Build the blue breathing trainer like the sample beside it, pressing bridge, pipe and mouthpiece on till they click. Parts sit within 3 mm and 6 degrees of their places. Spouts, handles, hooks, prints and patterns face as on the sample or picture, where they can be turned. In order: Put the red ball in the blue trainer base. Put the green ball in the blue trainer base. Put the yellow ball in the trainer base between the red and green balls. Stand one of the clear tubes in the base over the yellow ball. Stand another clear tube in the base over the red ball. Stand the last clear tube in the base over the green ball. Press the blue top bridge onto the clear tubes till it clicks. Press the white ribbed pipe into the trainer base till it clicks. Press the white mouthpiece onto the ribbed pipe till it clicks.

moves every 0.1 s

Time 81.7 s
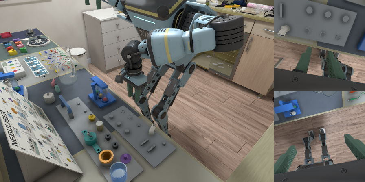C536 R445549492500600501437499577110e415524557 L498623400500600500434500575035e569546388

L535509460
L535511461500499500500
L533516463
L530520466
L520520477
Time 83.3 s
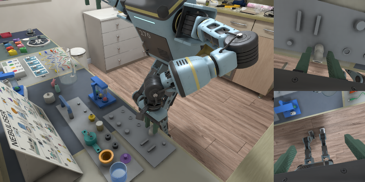C536 R445549492500600501437499577110e415524557 L515646378500600500433500575035e585559388

L500511500
hold
hold
L500500500500500500480
hold
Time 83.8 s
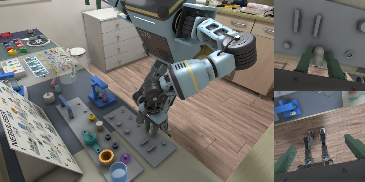C536 R445549492500600501437499577110e415524557 L515649378500600500433500575033e584560388

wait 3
L500500500500500500493
hold
hold
L500493500500500500504
L500483500
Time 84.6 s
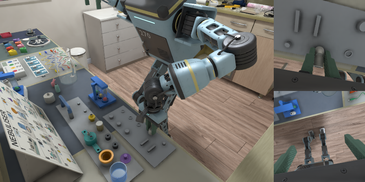C536 R444549492500600501437499577110e415524557 L515647378500600500433500575021e585560388

L499469502
L497459504
L492454509
L487455515
L480460522
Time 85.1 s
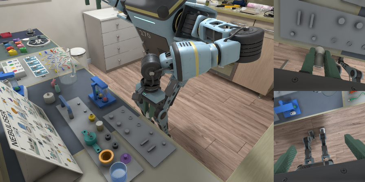C536 R445549492500600501437499577110e415524557 L511624383500600500433500575021e587555389

L475468529500501500500
L471476534e472484498
L470484536e466483499
L467491538
L467496539
